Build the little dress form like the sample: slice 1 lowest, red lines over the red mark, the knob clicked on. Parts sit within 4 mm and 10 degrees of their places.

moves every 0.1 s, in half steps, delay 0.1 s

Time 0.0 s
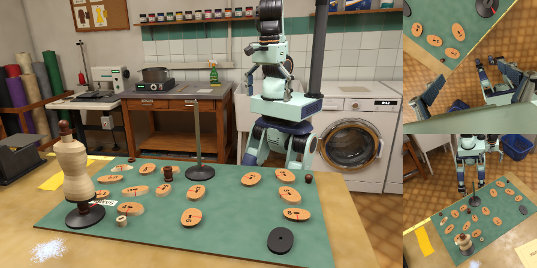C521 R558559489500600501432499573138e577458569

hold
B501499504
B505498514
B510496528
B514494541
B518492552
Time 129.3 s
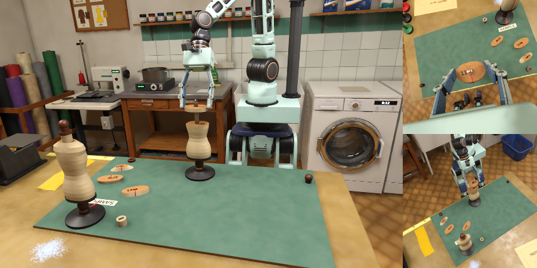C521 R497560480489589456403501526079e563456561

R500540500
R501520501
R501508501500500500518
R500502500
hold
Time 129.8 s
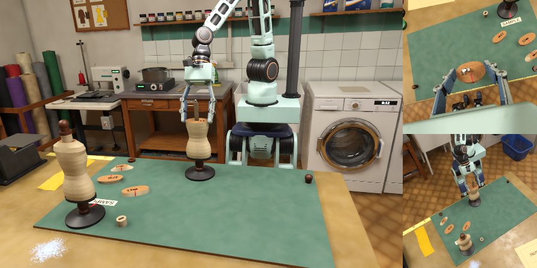C521 R497571481489589455403501526079e559456557

hold
R500500500
hold
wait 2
R505490517
R506480540
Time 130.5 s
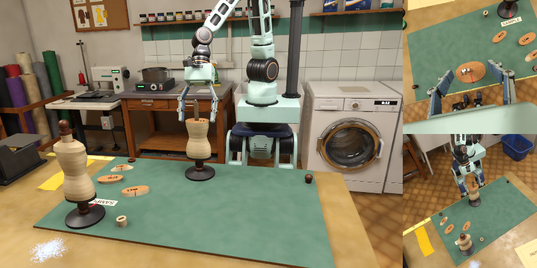C521 R497571481490589456403501526097e559456557

R491476570499498501500
R463482587
R428500578500494500500
R399518561503490500500
R382538536503490500500
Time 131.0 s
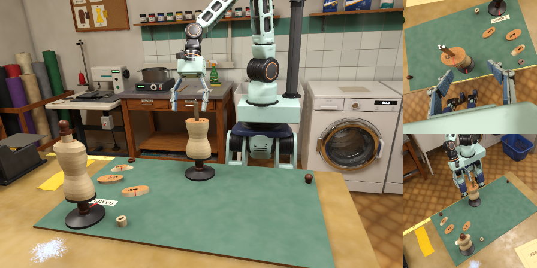C521 R487567500491588454402501522097e562456562

R382548515500490500504
R384554494501488501500
R389556479501488501507
R394560466500490503500e388562466
R396562456500490503500
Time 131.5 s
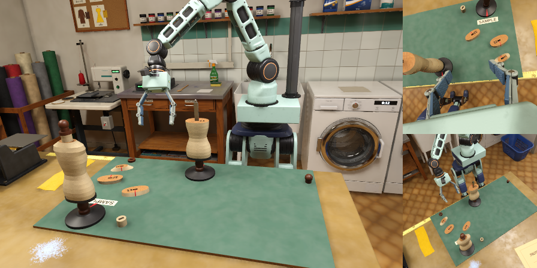C521 R455581500497589454401502511104e530466549

R401564450500488503500
R405566443499488501500
R408566440499490501500
R411568437498490504503
R421570436498492504500
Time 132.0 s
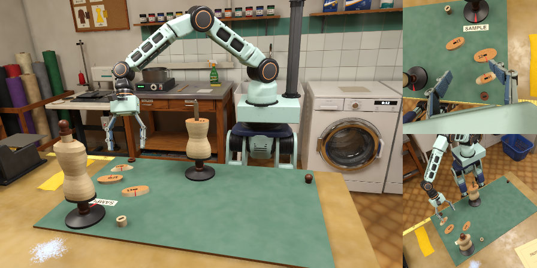C521 R428599486503589454400502499104e503491539

R434566441499496501500
R454554455
R476538470
R491514484
hold
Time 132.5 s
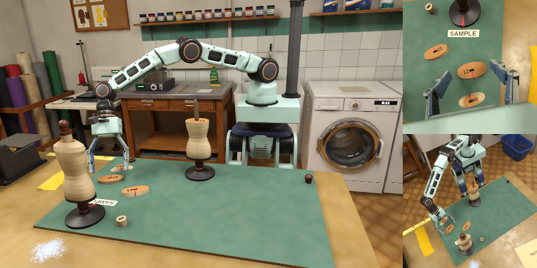C521 R415614475504589454400502495107e490517533

R500500497
R501500499499500501500
hold
hold
R499512499
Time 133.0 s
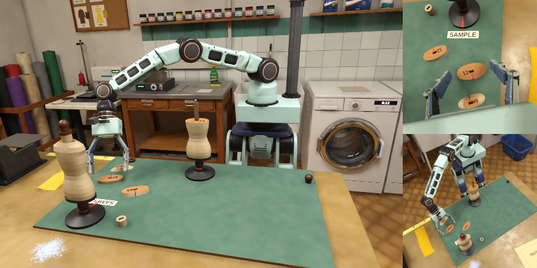C521 R415613475503588453400501496107e490517533

R499526499
R500530500
R500524500
R500514500
hold
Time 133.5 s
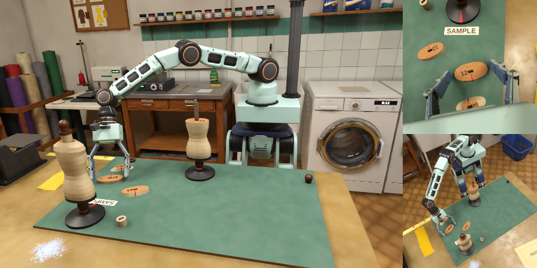C521 R415620475503588453400501496107e489521532

hold
R501500501500500500474
hold
hold
hold
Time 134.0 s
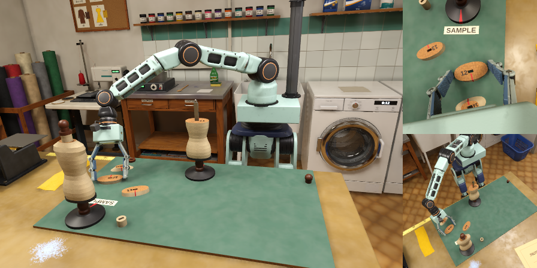C521 R415620475503588453400501496093e489521532

hold
hold
hold
R500500500500500500490
hold
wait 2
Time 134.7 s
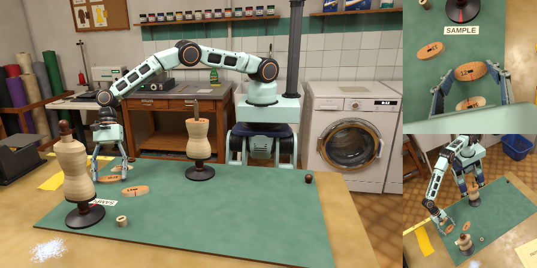C521 R415620475503588453400501496088e489521533

hold
R500482500
R503460500
R520432498
R541414498501502499500
R558402496501504499500
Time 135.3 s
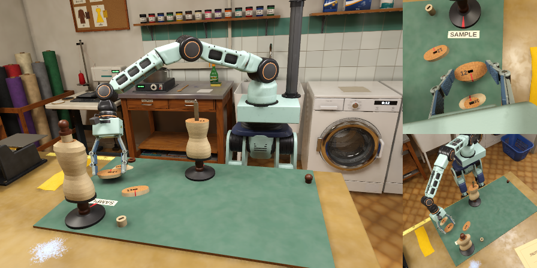C521 R418609475503588453400501496088e494508533

R567400496500506500500e570392496
R571404495500510500500e577398498
R574408492501510499500
R575408494501510499500
R578410494500510497500
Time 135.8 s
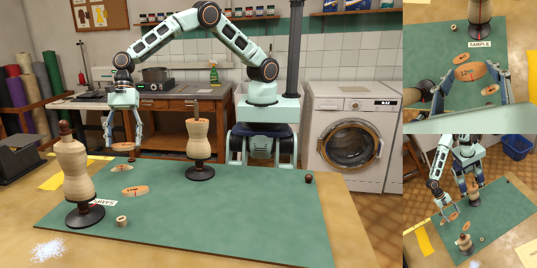C521 R435585473498588453400500503088e511485534

R582412493500510497500
R584414492501512499500
R584418492501512499500
R590420492501510499500
R595424492500510497500
